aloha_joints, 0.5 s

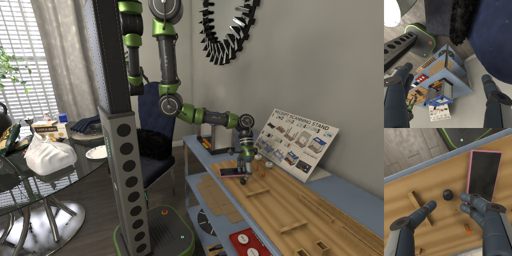R joints 36 -6 87 -36 -79 -90, 316 -461 75, 3 7 -100, 49 87 7, 44, tips 0 -31 146, 12 30 146, -12 30 146. L joints 80 9 122 44 -109 159, 242 562 392, 16 -29 -94, 88 48 0, 126, tips 0 75 145, 12 -74 147, -12 -74 147. Torso joints 831. Base. Camera -306 -955 582, 52 78 -34, 83 -56 -2
[1.403, 0.150, 2.136, 0.775, -1.898, 2.775, 1.00, 0.000, 0.075, 0.145, 0.012, -0.074, 0.147, -0.012, -0.074, 0.147, 0.634, -0.113, 1.520, -0.635, -1.373, -1.574, 0.35, 0.000, -0.031, 0.146, 0.012, 0.030, 0.146, -0.012, 0.030, 0.146, 0.831, 0.000, 0.000, 0.000]

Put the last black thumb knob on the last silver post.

[1.403, 0.149, 2.136, 0.775, -1.898, 2.775, 1.00, 0.000, 0.075, 0.145, 0.012, -0.074, 0.147, -0.012, -0.074, 0.147, 0.634, -0.108, 1.488, -0.643, -1.349, -1.553, 0.35, 0.000, -0.031, 0.146, 0.012, 0.030, 0.146, -0.012, 0.030, 0.146, 0.831, 0.000, 0.000, 0.000]
